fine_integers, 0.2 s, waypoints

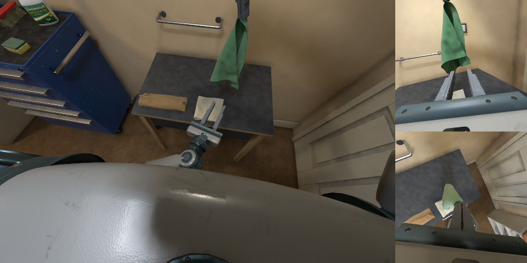R 628 -48 1224, 7 -30 -95, -60 -78 20, 2. L 473 -23 952, 96 -29 -1, -29 -96 0, 36. Base. Camera 114 10 1471, 41 6 -91, 15 -99 0
62843,-4842,122375,27219,-8905,2417,182,47272,-2330,95242,20747,-3088,20531,3570,0,0,0

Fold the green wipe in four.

62907,-4377,122191,26408,-10824,2092,0,47240,-3052,95135,21026,-2604,20800,3594,32,-1,0
